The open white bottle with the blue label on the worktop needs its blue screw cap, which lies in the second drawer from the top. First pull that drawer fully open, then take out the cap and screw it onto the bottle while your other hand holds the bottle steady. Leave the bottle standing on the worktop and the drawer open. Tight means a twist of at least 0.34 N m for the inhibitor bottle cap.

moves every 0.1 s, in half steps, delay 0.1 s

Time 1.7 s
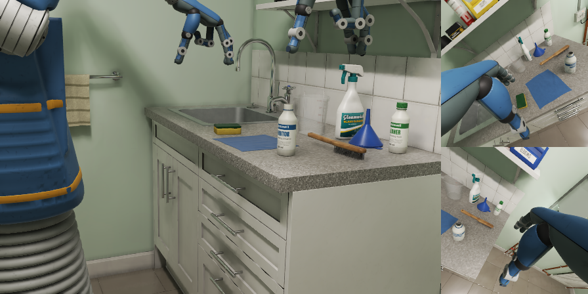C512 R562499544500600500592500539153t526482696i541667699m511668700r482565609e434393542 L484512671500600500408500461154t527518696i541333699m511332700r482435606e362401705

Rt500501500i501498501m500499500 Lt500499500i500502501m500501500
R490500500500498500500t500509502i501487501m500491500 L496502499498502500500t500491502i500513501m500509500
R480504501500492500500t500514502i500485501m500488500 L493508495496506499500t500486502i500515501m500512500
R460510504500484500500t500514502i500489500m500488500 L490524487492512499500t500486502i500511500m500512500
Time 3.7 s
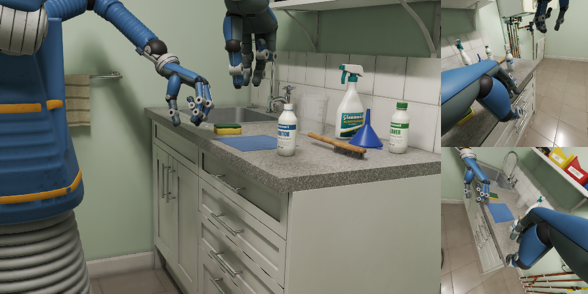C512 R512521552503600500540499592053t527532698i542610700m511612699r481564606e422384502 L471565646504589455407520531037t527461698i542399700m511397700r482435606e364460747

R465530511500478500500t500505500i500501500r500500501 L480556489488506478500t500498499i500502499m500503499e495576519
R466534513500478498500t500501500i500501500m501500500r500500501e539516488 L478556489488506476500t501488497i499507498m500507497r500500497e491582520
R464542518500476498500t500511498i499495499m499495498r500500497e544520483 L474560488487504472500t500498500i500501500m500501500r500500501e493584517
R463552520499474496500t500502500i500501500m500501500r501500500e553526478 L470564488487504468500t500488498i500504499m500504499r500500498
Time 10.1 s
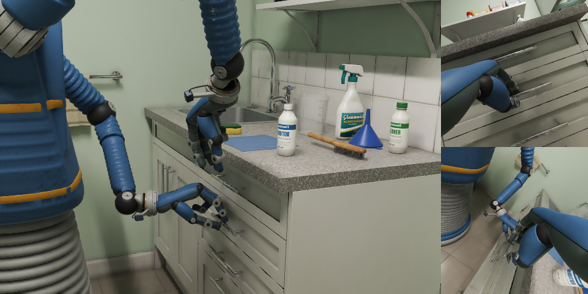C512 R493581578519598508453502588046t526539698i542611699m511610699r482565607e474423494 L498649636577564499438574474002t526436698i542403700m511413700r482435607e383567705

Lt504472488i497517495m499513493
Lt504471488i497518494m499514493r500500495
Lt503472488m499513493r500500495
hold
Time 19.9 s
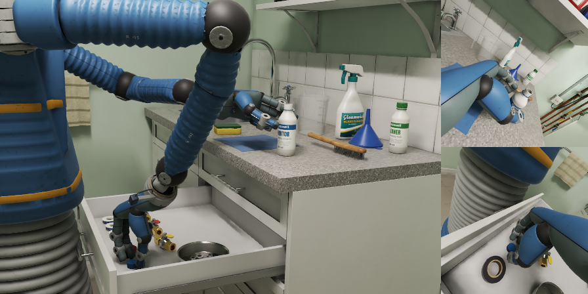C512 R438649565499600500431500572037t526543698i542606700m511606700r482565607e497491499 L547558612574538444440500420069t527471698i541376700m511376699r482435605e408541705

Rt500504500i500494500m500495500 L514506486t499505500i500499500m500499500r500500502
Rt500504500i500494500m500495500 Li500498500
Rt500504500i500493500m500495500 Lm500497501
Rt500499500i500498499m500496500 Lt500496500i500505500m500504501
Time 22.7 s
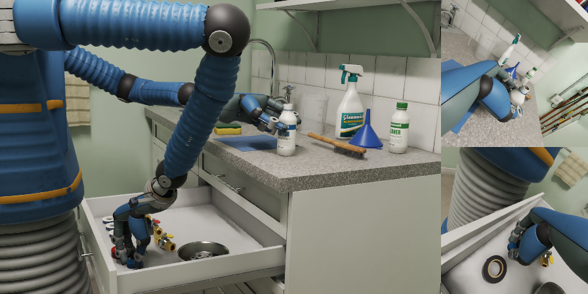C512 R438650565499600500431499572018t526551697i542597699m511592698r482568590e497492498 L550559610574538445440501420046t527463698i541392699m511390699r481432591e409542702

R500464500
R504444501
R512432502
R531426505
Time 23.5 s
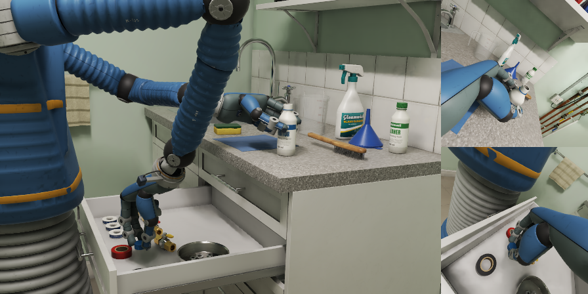C512 R447632566500600502431499572018t526551697i543597700m510592698r482568590e495468499 L550559610574538445440501420046t527463698i541392699m511390699r481432591e409542702

R611374513
R609370509e458362541
R606366508e453368538
R606366506e451380536
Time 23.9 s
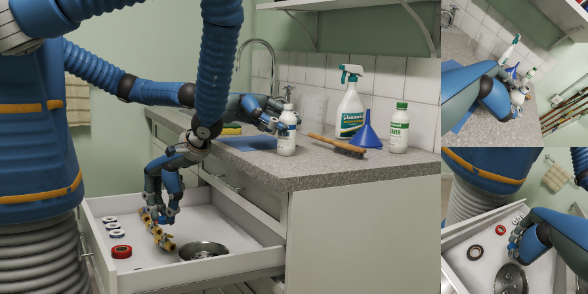C512 R465612568499600502431498572018t526551697i543597700m510592698r482568590e489447501 L550559610574538444440501420046t527463698i541392699m511390699r481432591e409542702

R604364504e448390530
R604364502t505533489i496480493m499486494r499501499e450402528 Lt501464490m499517495r500499499
R604362502e451414526
R603362500e454424527
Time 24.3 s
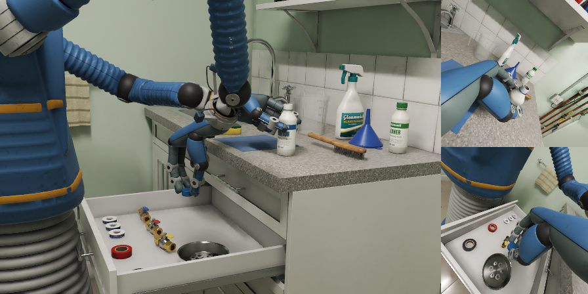C512 R481591569499600502431498572018t526551697i542597700m510592698r481569590e481430502 L550559610574538445440501420046t527463698i541392699m511390699r481431590e409542702

R602362502
R601362500
R602362502
R602360502e475466524
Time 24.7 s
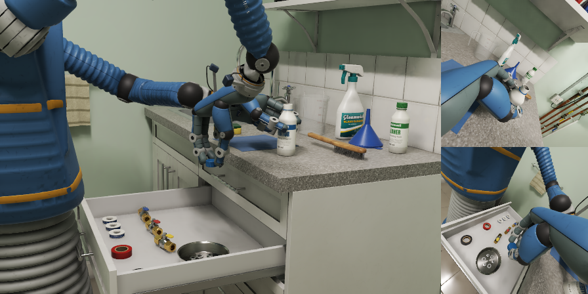C512 R498570568499600502431498572018t526551697i542597700m510592699r481569590e474420503 L550559610574538445440501420046t527463698i541392699m511390699r481431590e409542702

R602362502e482476529
R603366510496502499500e492488538
R605372522e505502546
R604386543e519520560
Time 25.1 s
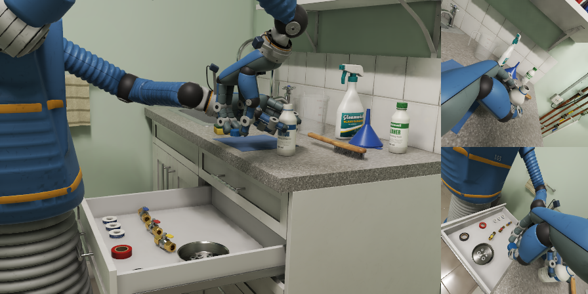C512 R514549569499600501431498572018t526551697i542597700m510592699r481569590e470416506 L550559610574538445440501420046t526463698i541392699m511390699r481431590e409542702

R601402561e530536574
R596424582e540554589
R591442601e546570600 L496498503
R585458616e551588609
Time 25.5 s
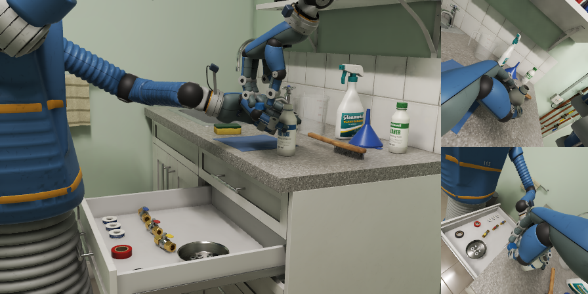C512 R531534578498600500431499573018t526551697i542597700m510592699r481569590e475421517 L550559610574538445440501420046t526463698i541392699m511390699r481431590e409542702

R578472623e550602616
R570482625
R563488618
R550496600
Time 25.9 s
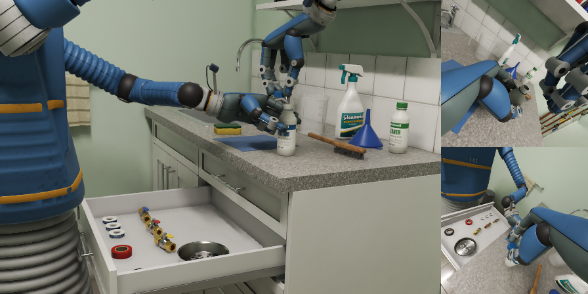C512 R544529596498600499431499573018t526551697i542597700m510592699r481569590e482436534 L550559610574538445440500420046t527463698i541392699m511390699r481431590e409542702

R538504577 L498498500
R522518551
R509528529503502495500
R500526512
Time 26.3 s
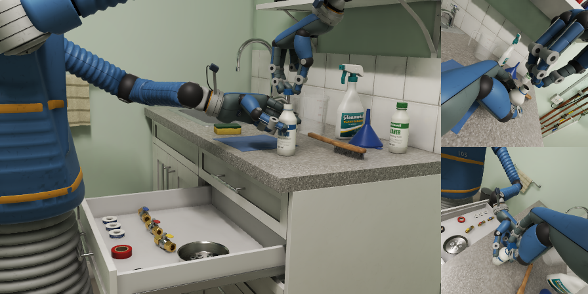C512 R551530608498600499431499573018t526551697i542597700m510592699r481569590e485449543 L550559610574538445440500420046t526463698i541392699m511390699r481431590e409542702

hold
R494502501
hold
hold
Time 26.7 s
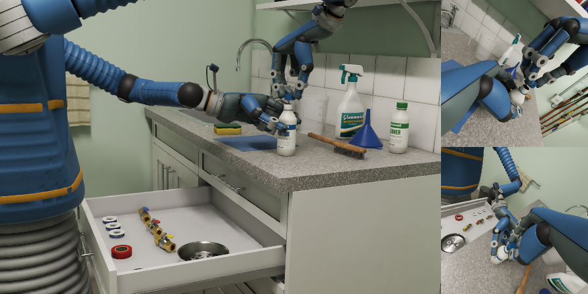C512 R552533609499600500432499573018t526551697i542597700m510592699r481569590e485448542 L550559610574538445440501420046t526463698i541392699m511390699r481431590e409542702

hold
hold
R490500498505500495500
R485504496508500489500
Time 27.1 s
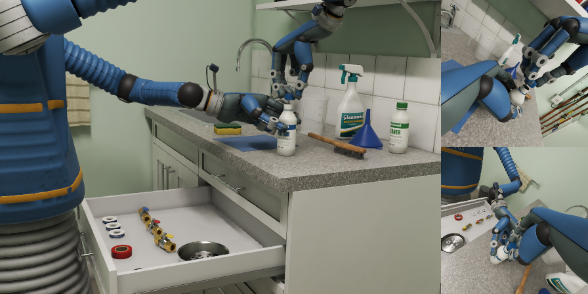C512 R552533609500600500432499573018t526551697i542597700m510592699r481569590e485448542 L550559610574538445440500420046t526463698i541392699m511390699r481431590e409542702

R481506493514500484500
R481508493516500483500
R485508494512500488500
R491508495509500493500
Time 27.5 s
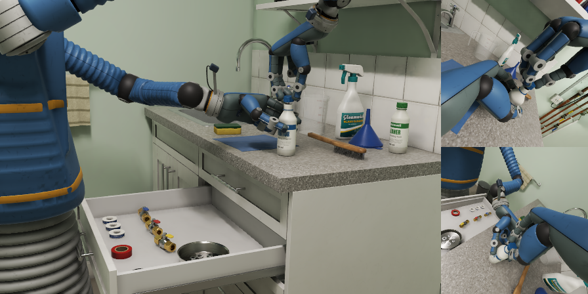C512 R550535609508599507432500573018t526551697i542597700m510592699r481569590e482436534 L550559610574538444440501420046t526463698i541392699m511390699r481431590e409542702

R494506499
R496506501
R499502504498500502500 L496498503
R501500508495500505500
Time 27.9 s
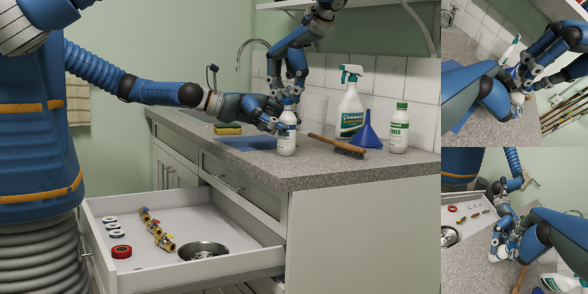C512 R550537608510599510432500573018t526551697i542597700m510592699r481569590e482436532 L550559610574538444440501420046t526463698i541392699m511390699r481431590e409542702

R504500510489500510500
R503504508488500514500i496479492m500487494
R501506506486500514500
R499508504488500512500
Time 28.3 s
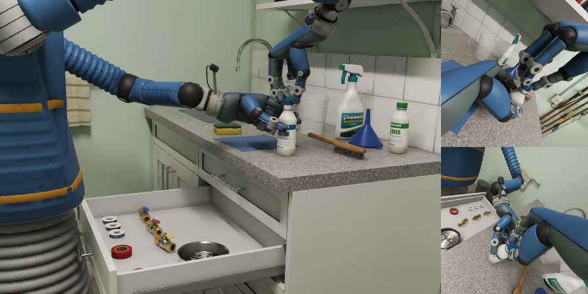C512 R551537609504600505432499573018t526551697i542597700m510592699r481569590e485444538 L550559610574538445440500420046t526463698i541392700m511390699r481431590e409542702

R496508503
L496498501
hold
hold
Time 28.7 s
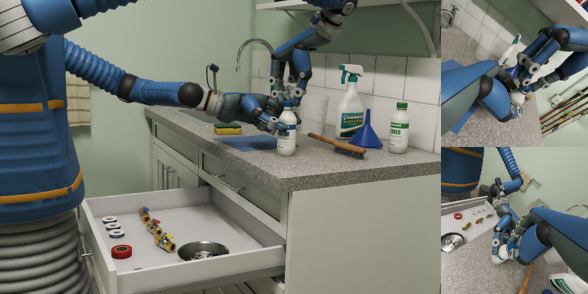C512 R551539610499600501432499573018t526551697i542597700m510592699r481569590e486449542 L550559610574538445440500420046t526463698i541392700m511390699r481431590e409542702

hold
R496500499500520500500
R496502499500542500500
R495500497500566500500e478426461
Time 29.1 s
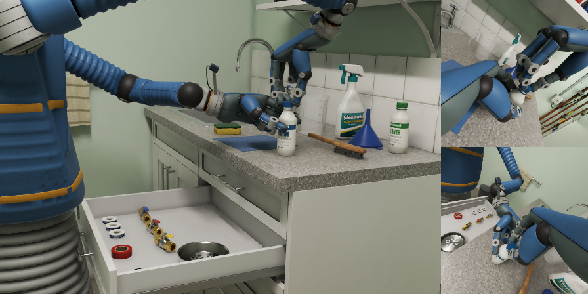C512 R551539610500600500435500576018t526551697i542597699m510592699r481569590e485445540 L550559610574538444440500420046t526463698i541392700m511390699r481431590e409542702

R495498497500582498500
R495498497500592498500
R495498497502596498500
R495498497502598498500
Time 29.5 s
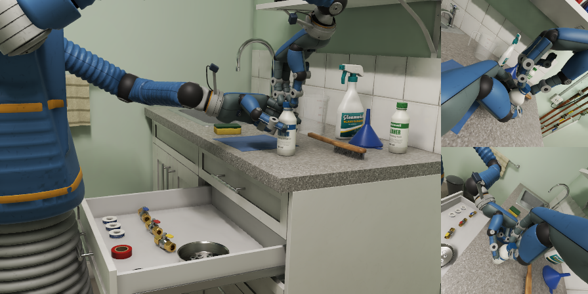C512 R551539609499600499474500596018t526550697i542597699m510592699r481569590e477427532 L550559610574538444440500420046t526463698i541392700m511390699r481431590e409541702

R495498497502596498500 L498498500
R495498497500596498500e431426525
R493498497500596498500
R493498497500596498500
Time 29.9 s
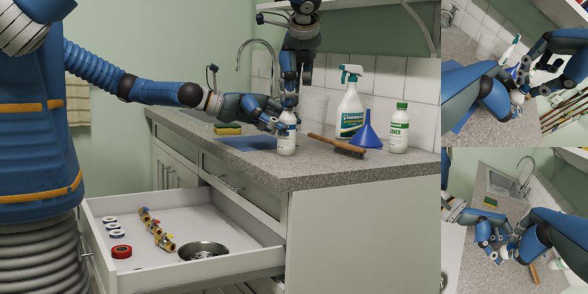C512 R551540609499600500527500596018t526550697i542597699m510592699r481569590e465413532 L550559610574538444440500420046t526463698i541392700m511390699r481431590e409541703

R493500497498596498500
R493500497498596498500
R493500497498592498500
R492500499498584498500
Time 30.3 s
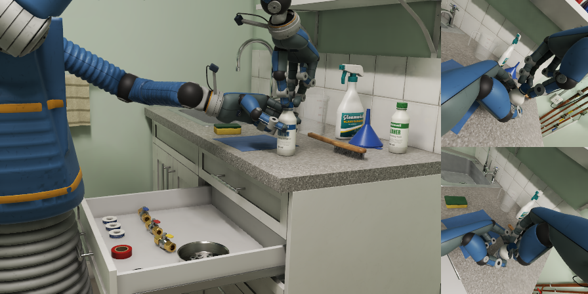C512 R550540609499600501572500569018t526550697i542597699m510592699r481569590e450405547 L550559610574538444440500420046t526463698i541392700m511390699r481431590e409541702

R494500499496574499500e394534689
R494498501496558499500
R494498501496546499500e430552636
R494500499496534499500e454544594 L498498500
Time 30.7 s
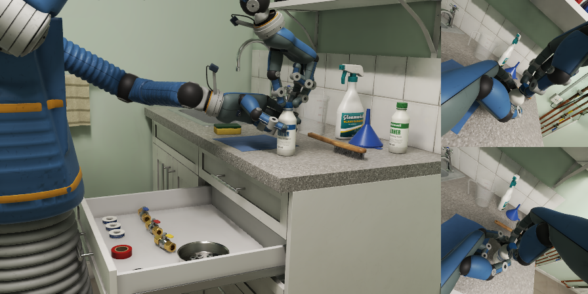C512 R550540608500600501594500535018t526551697i542597699m510592699r481569590e435407570 L550559610574538444440500420046t526463698i541392700m511390699r481431590e409541702

R496500499496530499500e475534563
R495500497498526500500e490526538
R496500499498524500500e500520524
R496500499498526500500e505518517
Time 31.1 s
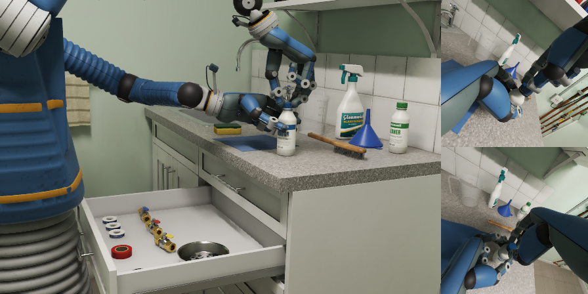C512 R550540608500600501598500519018t526551697i542597699m510592699r481569590e430410576 L550559610574538444440500420046t526463698i541392700m511390699r481431590e409542702

R496500501498526500500e510516513
R496500501498530500500e512514510
R496500501498532500500e515514508
R496500499498536500500e519516505
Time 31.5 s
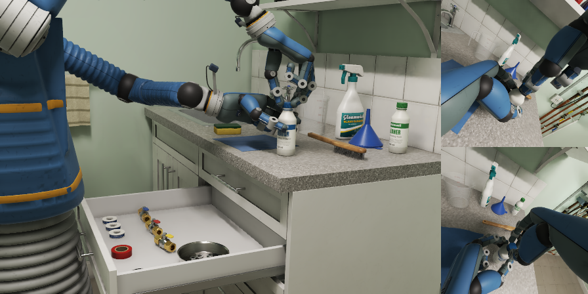C512 R550540608500600500600500504018t526551697i542597699m510592699r481569590e429410578 L550559610574538444440501420046t526463698i541392700m511390699r481431590e409541702

R496500499500542500500e521518507
R496500499500548500500e526524508
R496500501500562500500e534532513
R496500501498576500500e545544517
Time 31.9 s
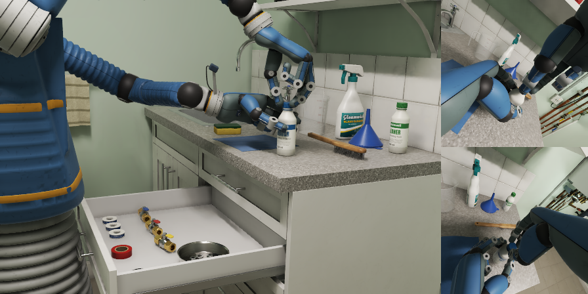C512 R549540608500600501598500480018t526551697i542597699m510592699r481569590e430412579 L550559610574538444440500420046t526463698i541392700m511390699r481431590e409542702

R496500503498588500500e563554516
R496500503498594500500e582566509
R496500503500596502500e603576498
R496500501500596502500e618588488
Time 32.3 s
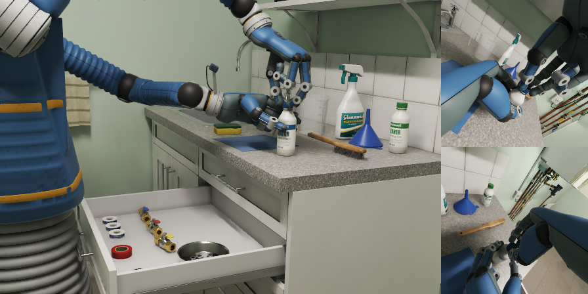C512 R549540609501600500578499437018t526550697i542597699m510592699r481569590e438419581 L550559610574538444440500420046t526463698i541392700m511390699r481431590e409542702

R496500501502596502500e630600480
R496500501502594502500e638616476
R496500501503588504500e628626478
R498500498503576504500t505529491i497482494m500489496
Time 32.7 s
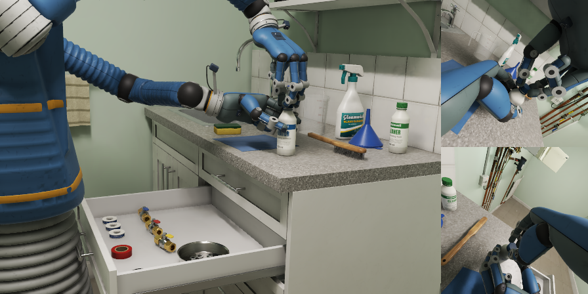C512 R549540610502600499534498406018t526551697i542597699m510592699r481569590e455432579 L550559610574538445440500420046t526463698i541392700m511390699r481431590e409541702

R497500496503554506500t502512497i499492498m500495498
R497498494t500499500i500501500m500501500
R497498494t500498500i500502500m500502500
R499498494t500498500i499503500m500503500
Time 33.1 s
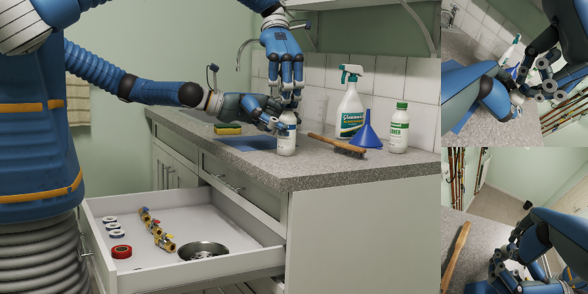C512 R549540609501600499505499400021t525549698i542598700m511594699r481569590e462442578 L550559610574538444440500420046t526463698i541392700m511390699r481431590e409541702

Rt500497500i500504500m500503500
R501498496t501492500i500509500m500513500r500498506
R499500496500486500500t501491500i500507500m500514500r501496510
R499502496500468500500t501496500m500509500r501497512
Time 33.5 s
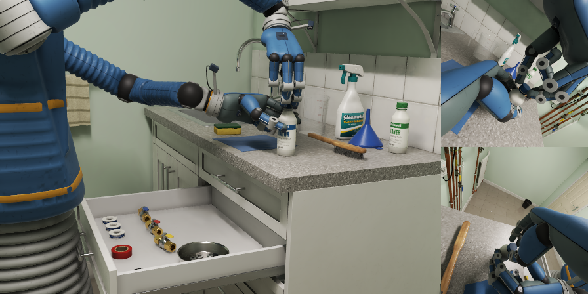C512 R550540609500600500505500400035t526542698i542605700m511603699r481567593e463442578 L550559610574538445440501420046t526463698i541392700m511390699r481431590e409541702

R497500496500440500500t501501500r501499509e477442481
R498498498502418498500r500500506
R498496498502400498500r500499504
R498494498502392498500e462402441
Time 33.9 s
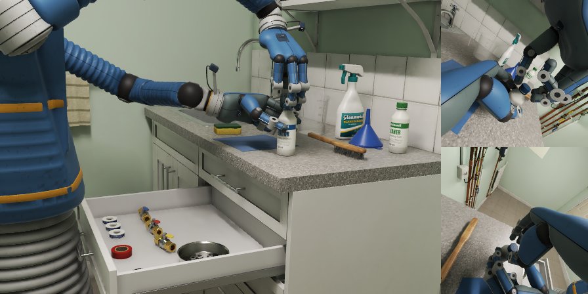C512 R550541609500600500537500407040t526541698i542608700m511608699r482565605e456428573 L550559610574538444440500420046t526463698i541392700m511390699r481431590e409542702

R496494501500388500500r500500501
R496494501500388500500t500501500i500498500
R494496503500400500500t500504500i500495500m500496500e498442421
R494496501502418500500t500504500i500495500
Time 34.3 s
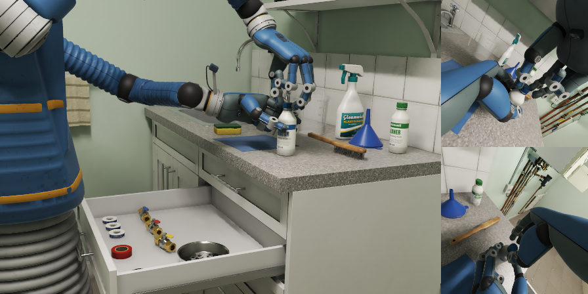C512 R551541609500600499584500446039t527542698i542607700m511608699r482565606e451413561 L550559610574538444440501420046t526463698i541392700m511390699r481431590e409542702

R492496503502446500500t500499500i500495500m500496500
R494496501i500495500m500496500
Ri500495500m500496500
Ri500495500m500496500
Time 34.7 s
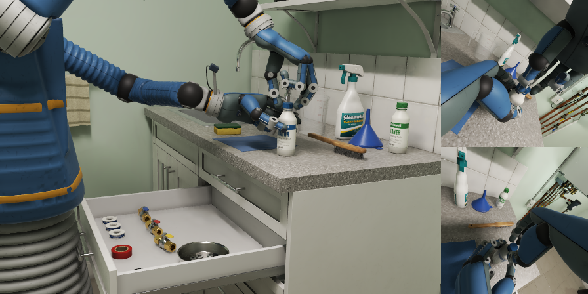C512 R550541609500600500597500474033t527542698i542600700m511602699r482565606e450408555 L550559610574538445440501420046t526463698i541392700m511390699r481431590e409541702

Ri500495500m500496500 L498498500
R498498498i500494500m501496500
Ri500499499m501496500
Ri499500499m500496500
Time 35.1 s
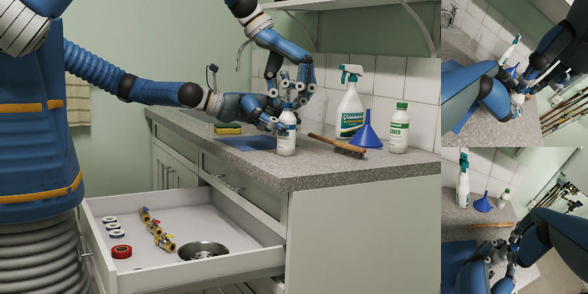C512 R550541609500600500597500474028t527542698i542595700m511597699r482565606e450408555 L550559610574538444440501420046t526463698i541392700m511390699r481431590e409541702

Rm500496500
Rm500500501
R496498501500508500500t500507499i500497499m500498499r500500499
R496498501500520500500t501519496i499492498m499493497r500500496
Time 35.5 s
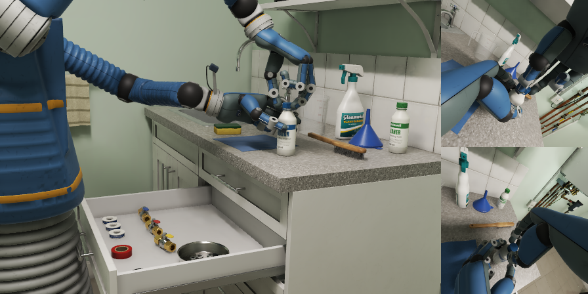C512 R550541609500600500597500474027t527542698i541596699m511595700r482565606e450409555 L550559610574538444440501420046t526463698i541392700m511390699r481431590e409541702

R498500500500538500500t503530492i498486496m499487494r500500495
R498498498500554498500t503533489i497484494m499485492r500500495e516546552
R498498498500562498500i497484494r500500495
R496498499498566500500t504533489i497482494m499484493r500501495
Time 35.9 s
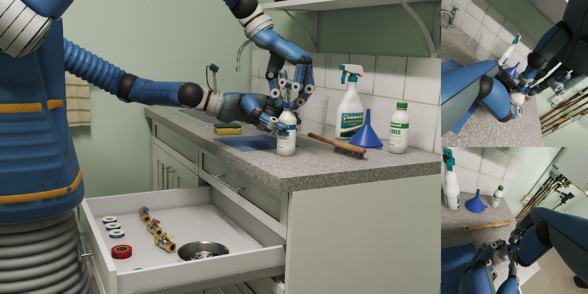C512 R550541609500600500589500454019t526548697i542593699m511593698r482565600e450412561 L550559610574538444440501420046t526463698i541392700m511390699r481431590e409541702

R496498499498568500500r500501496
R496498499498568500500r500501496
R496498499498568500500t505533489r500501496
R496498499500568500500e546590546
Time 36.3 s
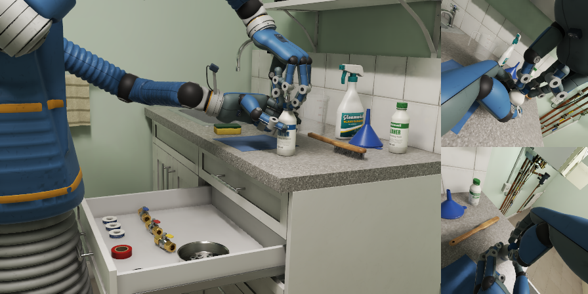C512 R550541609500600500566500424019t525548697i542592699m511593699r482566595e452421570 L550559610574538444440501420046t526463698i541392700m511390699r481431590e409541702

R496498501500562500500r500501497e555592530
R496498499500554502500t508533490r500502497e561588515
R496498499500546502500
R495498497500542502500
